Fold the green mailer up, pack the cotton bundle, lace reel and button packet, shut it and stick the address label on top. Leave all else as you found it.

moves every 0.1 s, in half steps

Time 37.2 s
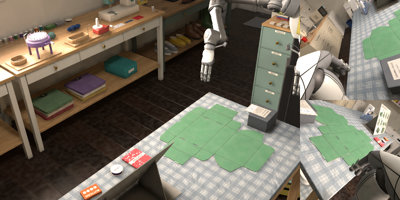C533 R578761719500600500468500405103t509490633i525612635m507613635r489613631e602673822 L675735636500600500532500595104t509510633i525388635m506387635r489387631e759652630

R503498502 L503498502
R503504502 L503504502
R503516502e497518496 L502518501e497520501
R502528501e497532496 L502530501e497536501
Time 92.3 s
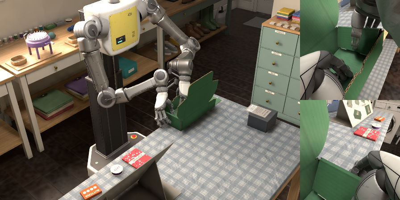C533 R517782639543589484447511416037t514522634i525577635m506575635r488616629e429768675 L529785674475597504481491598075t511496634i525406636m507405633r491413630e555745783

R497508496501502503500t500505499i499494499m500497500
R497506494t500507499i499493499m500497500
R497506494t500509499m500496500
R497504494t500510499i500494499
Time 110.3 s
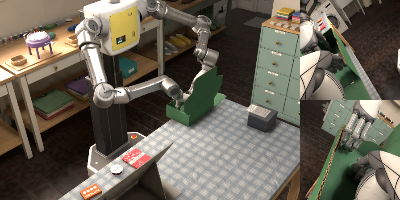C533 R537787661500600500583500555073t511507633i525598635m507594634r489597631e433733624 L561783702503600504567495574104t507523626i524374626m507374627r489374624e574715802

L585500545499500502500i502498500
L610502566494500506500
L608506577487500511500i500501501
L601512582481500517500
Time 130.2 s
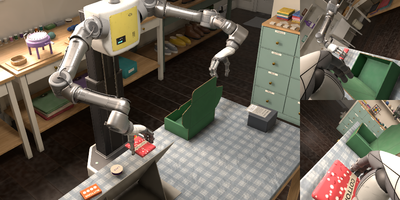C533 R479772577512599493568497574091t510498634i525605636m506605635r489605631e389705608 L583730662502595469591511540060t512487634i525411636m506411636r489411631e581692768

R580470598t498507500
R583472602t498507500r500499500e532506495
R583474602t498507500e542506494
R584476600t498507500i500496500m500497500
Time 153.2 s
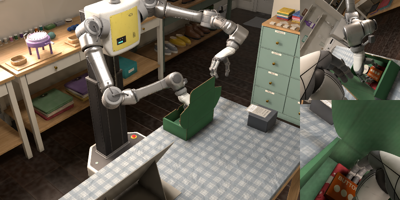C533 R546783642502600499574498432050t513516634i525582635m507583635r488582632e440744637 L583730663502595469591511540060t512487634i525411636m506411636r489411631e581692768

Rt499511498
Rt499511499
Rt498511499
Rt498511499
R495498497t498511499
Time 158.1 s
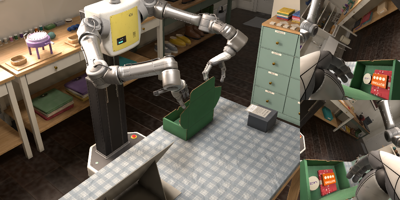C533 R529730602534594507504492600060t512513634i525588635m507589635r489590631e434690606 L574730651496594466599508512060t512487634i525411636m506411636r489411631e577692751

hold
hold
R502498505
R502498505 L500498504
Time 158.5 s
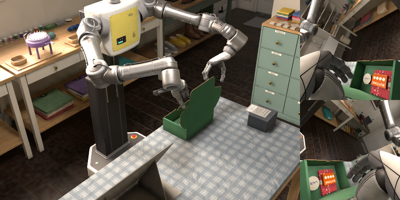C533 R529730602534594506504492600060t512513634i525588635m507589635r489590631e434690606 L574730651496594466599508512060t512487634i525411636m506411636r489411631e577692751

hold
hold
hold
R505514498 L506514497
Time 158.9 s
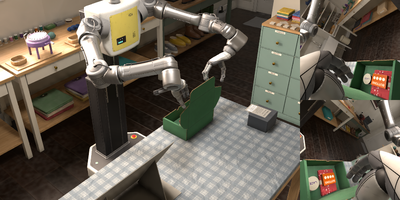C533 R529730603534594506504492600060t512513634i525588635m507589635r489590631e434690606 L574730651496594466599508512060t512487634i525411636m506411636r489411631e577692751

R510534494 L511532492
R509554496 L507554495
R500562500t500501500i500498500m500498500r500498500 L502564501t501497500i500502500m500502500r500502500e490526490
R493550505498504499500t501504500i500495500m500495500r500495500 L495552509498498499500t501494500i500505500m500506500r500505500
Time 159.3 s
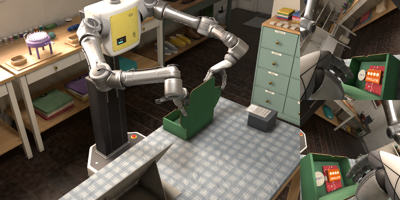C533 R531742601534594506504492600058t512513634i525587636m507588635r489589631e437695607 L576742650496594466599509512058t513486634i525412636m506412636r489411631e575696749

R487530507498510499500m500495500e484516500 L493530512498492499500
R486510513502528501500t501504500i500495500m500495500r500495500e457510494 L487512515502472501500t501495500i500505500m500506500r500505500
R487504523503548502500t501504500i500495500m500495500r500495500e437512490 L479504513503452502500t501496500i500505500m500505500r500505500
R491500532504558505500t500499500m500496500r500495500 L470502508505442503500t500498499i500502499m500501499r500506500
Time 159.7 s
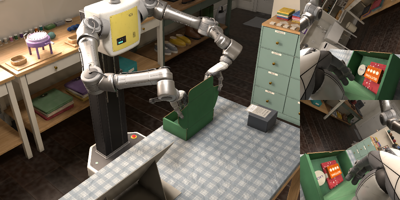C533 R529745604533594498529491595048t513517634i525581636m507582635r489583631e427698606 L573745652504595468593508536046t513481634i525419636m506419636r489417631e577700758

R498500536502560508500t500509499i500496499m500499499r500495500 L467500502507438504500t501486498i500507499m500503499r500502500
R505500532503558511500t502522496i499491498m500496499 L468502496509440505500t502473493i499513497m500506497r500504500
R507500529504554509500t503535491i499485496m500493498 L472502493510448506500t503466491i499516497m500508498r500505499
R508500530504538505500t503531491i499487497 L473500492507464504500t502474491
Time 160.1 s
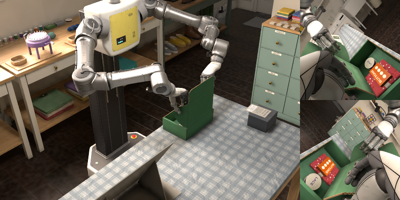C533 R528746609524597490562493578028t515530632i524571633m506577634r489579631e417698604 L568746651512597477573507568020t517464631i524431633m506425633r489422631e579701765

R507498532502522501500t502527491i499487497m500490498r499498500 L471496491501478503500t501479493i499511498m500509499r500504499
R509496528503516499500t500517494i499490498m500491498r499494500 L473496492496484503500t500486495i499509498m500509499r500503500
R510496524504516497500t500512496i499492498m500491499r500492500 L480496491496484503500t500488496i499508498m500509499
R512496520503520495500t500513495i499491497m500493499r500492501 L485496489495480504500t500486495i500510497m500507499r500501501
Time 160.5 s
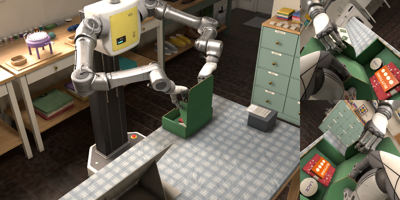C533 R530746614522597488574491567001t518546629i523561632m506565632r489569631e415699604 L563746649513597479560509579000t518453629i523438632m506436632r490428630e578703766

R513496514503524495500t500516493i499490497m500495500r499496501 L488496489495476504500t501484494i500510497m500505500r499501501
R507496508503516495500t501519492i500489497m500496500 L492496493496484503500t501482493i500511497m500504500
R500496504502506497500t501521491i500489497m500497500r499501501e498498499 L497498501t501480491i499512496m500504499r498502500
R497496501t502522490i499488496m500496500r499500501e503498499 L500498504t502479490m500504499r498502500
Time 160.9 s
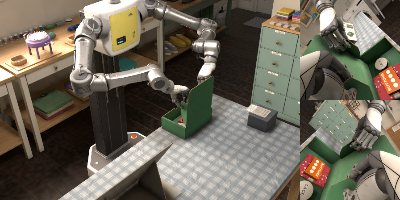C533 R531746614523596488580489559000t518545630i524560633m506560632r490567632e413700605 L562746648513597479553511584000t518453630i524438633m506440632r490428631e577706766

R497496501t502523489i498486495m500496499r499497501e504500500 L502498505t502478490i498513495
Rt502523489i498485494r499495500 Lt502478490i498514495
Rt502523489i499484494m499496499r499495500 Lt502478490m500504499r499503499
Rt502524489 Lt502478489i499516494m500505499
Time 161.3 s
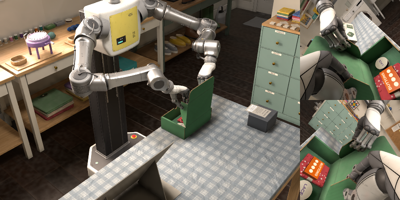C533 R531746614523596488580488559000t518546631i524560634m506559633r489564633e413700605 L563746649513597478553512584000t518453631i523438634m507440633r489429631e577706767

Rt503525488i498484493 Lt502477488m500506498
Rt503525488i497484493m500496499 Lt503476488i498517493m499506498r499501500
Rt503526487 Lt503476488
Rt503525487 Lt503475487
Rt503525487r499500500 Lt503475487
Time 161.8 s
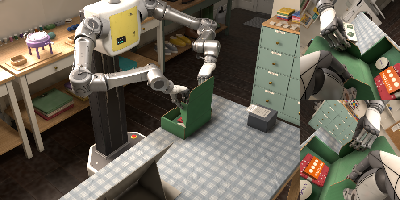C533 R531746614524596488580488559000t518546631i524560634m506558633r489563633e412700605 L563746649513597478553512584000t518453631i523439634m506441634r489430631e577706767

R500500504498500499500t503525487 L500500504497500496500t503475487
R487506511488500489500t503525487i498483492 L492506514489498487500t503475487
R475512520479500477500t503525487 L481514526479498477500t503475487
R468518528473500471500t503525487 L474520534473500471500t503476487
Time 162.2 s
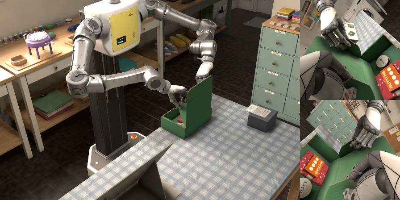C533 R528747615531593480579486560000t518546631i524559634m506559634r488564633e406703605 L561747651522593471553514583000t518452631i523439634m506440634r489430631e577711772

R471524527471500470500t503525487 L475524532472500468500t503476487
R476528526471500470500t503526487r501500500 L479528525472500468500t503476487m500507497
R478532522471500470500t503526487 L479532520471500470500t503476487i499516493r500503499
R479536520471500470500t503525487i498485493m500496498r501494498 L479536520471500470500t503476487
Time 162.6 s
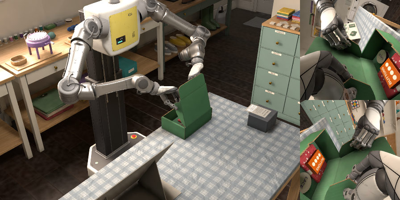C533 R523751620551578463575482564000t518546631i524559634m506559634r489564633e393718613 L557751656541578452557519580000t518452631i524439634m506440634r488431630e569728783

R482538520471500470500t503525487 L482538520472500468500t503476487
R483538518471500470500t503525487i497484493 L484540516472498468500t503475487
R485540514469500469500t503525487r500494498 L485540514472498468500t503475487r500500501
R489542512471500470500t503525487r500495498 L488540514474500469500t503475487r500499501
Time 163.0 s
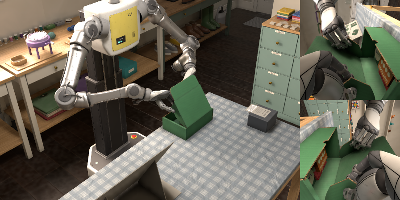C533 R520757623566556449570479568000t518546631i524560634m506559634r489559632e384738628 L553757659556556438561522576000t518452631i525439634m506440634r489433630e553747793

R489542512473500471500t503525487 L490542510475500470500t503475487r500500501
R491540509475502475500t503525487r500498499 L491540509476498473500t503475487r500501500
R493534505478502478500t503525487 L493534508481498476500t503475486i497516493
R493522501481498494500t503525487 L500522509496502479500t503475486r500501500
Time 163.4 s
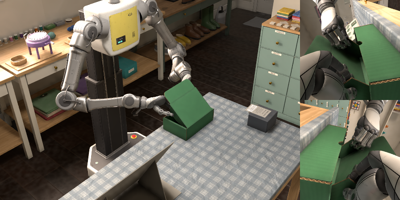C533 R518764624574533442566478572000t518546631i523560634m506559634r489558632e379753646 L552764660564534431566522572000t518452631i525439634m506440634r489433631e533761798

R494510494485494510500t503525487m500496499r500497499 L507510508511506485500t503475487m500507497r500503499
R496502491487492518500t503523489i499485494m500497499 L511502509520508488500t503475487r500503499
R494500490487494518500t502517492i499488495m500498499r500498499 L512500511519508490500t503475487r500503499
R494500494493496512500t501506498i499496499m500499500r500499500 L509500509513504493500t503475486
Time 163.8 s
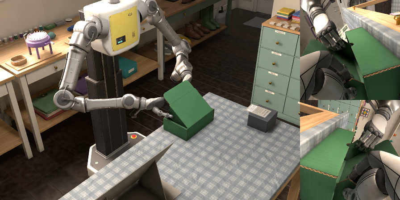C533 R517765623574534442564492576000t518546631i524560634m506560634r489559632e378746638 L553765662564534431571508570000t518452631i524439634m507439635r489436630e544753800

Rt500500499i499500500m500500499r500500499 Lt503475486
Rt500500499i499501500r500500499 Lt503475486r500501500
Rt500500499i500501500m500501500 Lt504475486
Ri500502500r500501500 Lt504475486
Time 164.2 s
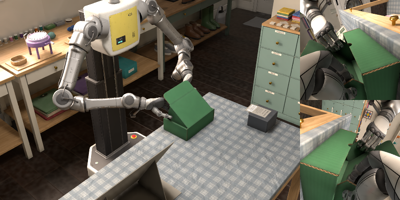C533 R517765622574535442564494577001t518543632i523560634m506561634r489561632e378744636 L554765662564535432572506570000t518452631i524439634m507439635r489436630e546752800

Rt500499500i500504500m500504500r500503500 Lt504475486
Rt499493501i500508500m500508500r500509500 Lt504475486r500500501
Rt497485502i501511501m500511501r500509499 Lt504474486m499509496
Rt497481502i501513501m500513501r500510499 Lt504474486r500501500
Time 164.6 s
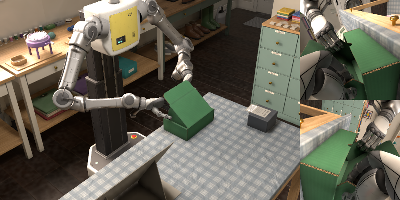C533 R517765622574535442564494577016t516536632i523569635m507569634r489568631e378744636 L554765662564535432572506570000t518452631i524439634m507439635r489436631e546752800

Rt498486502i501510501m500510501r500511500 Lt504475486m499508497r500504499
Rt499493501i501506500 Lt504474486r500503499
Lt504474485
Lt504474485m500509496
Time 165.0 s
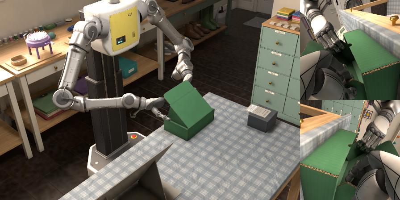C533 R517765622574535442564494577040t514522634i525578635m507578635r489579631e378744636 L554765662564535432572506570000t518452631i524439634m506439635r489437631e546752800

R497494505 Lt504474485r500501500
R478474522 Lt504474485
R460454539 Lt504474485
R450444548 Lt504474485
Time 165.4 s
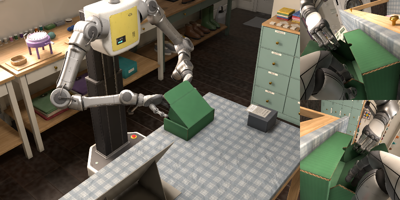C533 R512761626573536442564494577040t514522634i525579635m507578635r489579631e374742637 L554765662564535432572506570000t518452631i524439634m506439635r489437631e546751800

R448444540498500499500 Lt504474485
R438460500 Lt504474485
R428480457500500500500t500499500i500501500m500502500r500502500 Lt504474485
R432488437505506503500t499496500i500505500m500505500r500505500 Lt504474485
